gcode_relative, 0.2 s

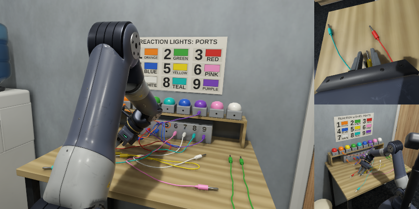R 486 158 846, -14 67 -73, 98 20 0, 26. Base. Camera -175 -219 1175, 94 28 -20, 29 -96 3

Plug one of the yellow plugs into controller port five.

G91 G1 X3.6 Y-16.2 Z15.0
